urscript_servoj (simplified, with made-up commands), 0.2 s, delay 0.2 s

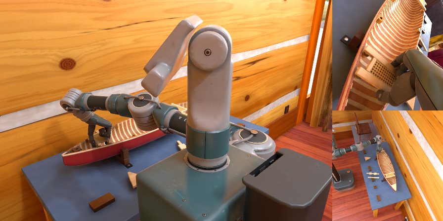R joints 95 -3 -113 22 -92 104 -71, 689 -97 109, -14 12 -98, -1 -99 -12, 27, tips 16 16 124, 16 70 124, 6 45 63, -10 43 56, -22 42 51. Torso joints 666. Base. Camera -201 312 650, 70 -60 -40, -66 -75 -3
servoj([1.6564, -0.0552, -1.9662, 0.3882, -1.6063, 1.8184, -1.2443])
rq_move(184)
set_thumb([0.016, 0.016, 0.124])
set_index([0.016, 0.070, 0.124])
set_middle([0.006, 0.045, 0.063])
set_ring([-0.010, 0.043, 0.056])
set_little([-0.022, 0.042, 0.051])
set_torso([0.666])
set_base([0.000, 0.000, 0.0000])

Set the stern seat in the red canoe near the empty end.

servoj([1.6572, -0.0529, -1.9649, 0.3921, -1.6052, 1.8170, -1.2419])
rq_move(162)
set_thumb([0.016, 0.009, 0.124])
set_index([0.016, 0.078, 0.125])
set_middle([0.006, 0.045, 0.065])
set_ring([-0.010, 0.042, 0.057])
set_little([-0.021, 0.041, 0.051])
set_base([0.000, 0.000, 0.0003])
